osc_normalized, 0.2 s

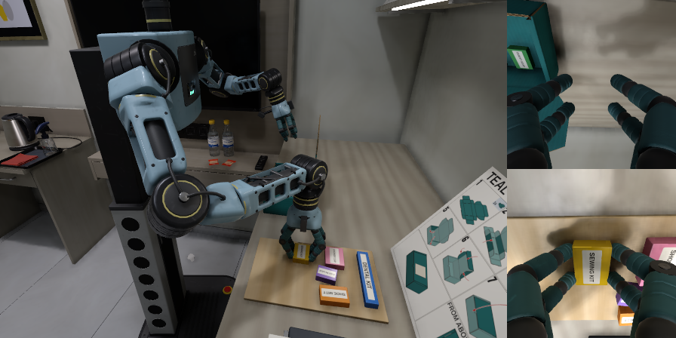R 411 -260 875, -2 -10 -99, 98 -19 0, 34, tips 19 -24 130, 19 26 131, -19 25 131, -19 -25 131. L 426 231 1011, 37 -5 -93, 14 99 0, 40, tips 19 28 131, 19 -28 131, -19 -28 131, -19 28 131. Base. Camera 311 -790 1389, -3 89 -46, 100 2 -2

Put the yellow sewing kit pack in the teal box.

[-0.001, 0.000, 0.091, 0.000, 0.000, 0.027, 0.65, 0.000, 0.000, 0.000, 0.000, 0.000, 0.000, 0.000, 0.000, 0.000, 0.000, 0.000, 0.000, 0.000, 0.000, 0.000, 0.000, 0.000, 0.000, 0.29, 0.000, 0.000, 0.000, 0.000, 0.000, 0.000, 0.000, 0.000, 0.000, 0.000, 0.000, 0.000, 0.000, 0.000, 0.000]
